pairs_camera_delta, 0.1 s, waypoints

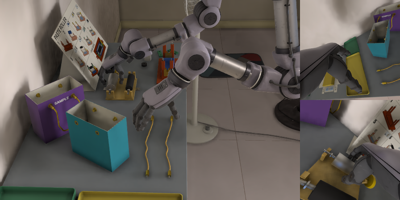R -165 -82 1881, 3 81 58, -100 -1 7, 57, tips 15 11 125, 24 83 125, 5 84 125, -11 40 66, -27 38 60. L 20 54 1241, 3 82 57, 98 -14 15, 96, tips 15 12 123, 26 -105 124, 5 -106 125, -16 -106 122, -40 -102 103. Base. Camera 1041, -3 -82 -57

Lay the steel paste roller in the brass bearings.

R: position x=+0 y=+0 z=+0 rotation rx=+0.0 ry=-0.2 rz=+0.0 grip=-11 thumb thumb_x=+0 thumb_y=+5 thumb_z=+0 index index_x=-1 index_y=-5 index_z=+0 middle middle_x=+0 middle_y=-5 middle_z=+0 ring ring_x=+0 ring_y=+1 ring_z=-1 little little_x=+0 little_y=+0 little_z=-1 | L: position x=+0 y=+0 z=+0 rotation rx=-0.1 ry=+0.1 rz=+0.1 | base forward=+0 left=+0 turn_left=+0.0
